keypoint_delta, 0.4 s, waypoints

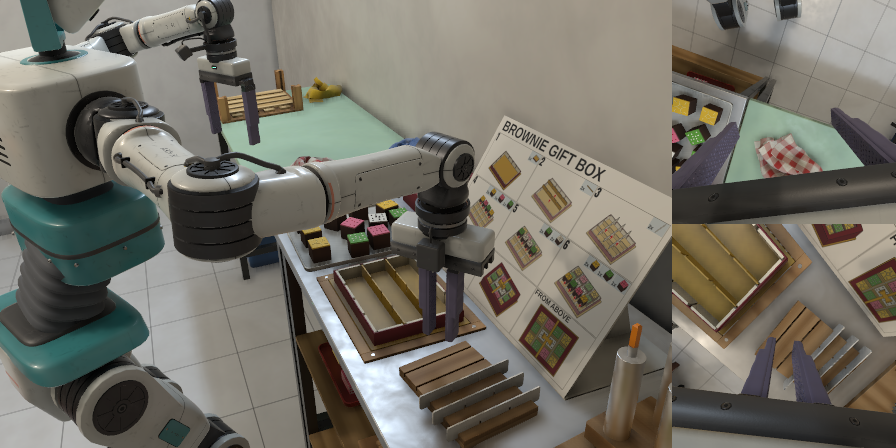R 110 541 689, -1 100 1, 83 1 -55, 23. L -259 424 1274, 0 100 0, -72 0 69, 128. Base. Camera 620, -4 47 88, 100 8 0

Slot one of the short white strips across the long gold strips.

R535507419514501513487500486 L500500500 B500500500
